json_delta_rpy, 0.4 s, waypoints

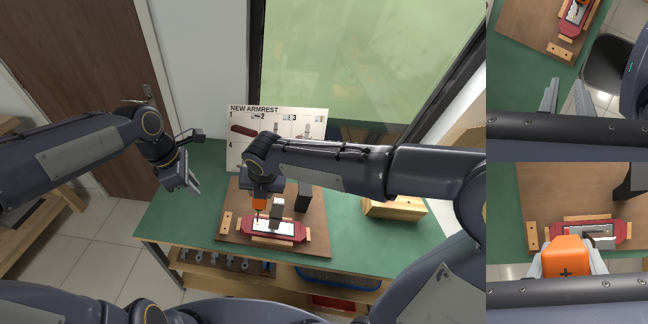R 412 -22 227, 27 -2 -96, -7 -100 0, 42. L 379 155 282, 8 -30 -95, -97 -25 0, 21. Base. Camera 54 6 718, 70 4 -71, 6 -100 0

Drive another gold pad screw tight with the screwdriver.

{"right": {"position": {"x": 3.8, "y": -0.9, "z": -5.7}, "rotation": {"roll": -0.1, "pitch": -0.2, "yaw": 0.0}, "grip": 0.29}, "left": {"position": {"x": -0.2, "y": 0.0, "z": -0.1}}}
